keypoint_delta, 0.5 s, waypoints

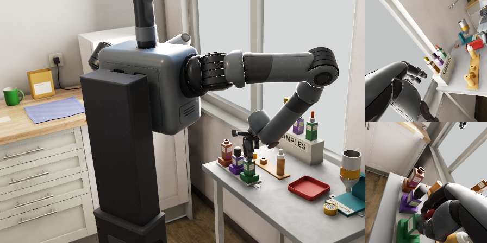R 210 787 1516, -3 100 3, -1 -3 100, 16, tips 16 31 123, 25 64 124, 6 63 124, -13 41 58. L 101 613 1926, 26 96 -9, -91 27 31, 96, tips 17 13 122, 29 -106 123, 6 -107 125, -18 -107 121. Camera 898, -2 38 92, 100 6 0

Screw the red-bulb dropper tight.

R496501498492500523527501475t504524492i499489496m500489495r500501498 L500499500
